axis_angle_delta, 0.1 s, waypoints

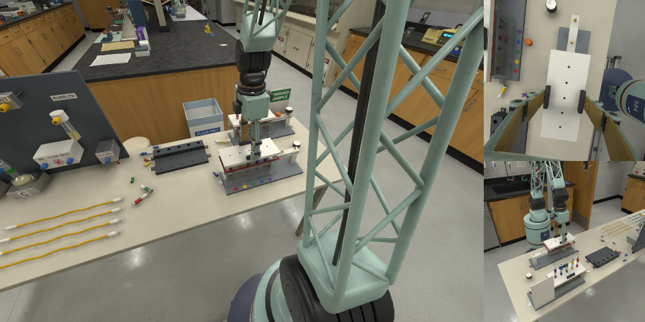R 534 -143 185, 0 0 -100, -99 17 0, 101. Base. Camera 50 170 682, 61 -35 -71, -50 -87 0

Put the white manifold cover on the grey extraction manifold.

position: 0.0 0.0 -2.0; rotation: 0.56 0.13 -0.82 0.4; gripper: 8.8
base: 0.0 0.0 0.0
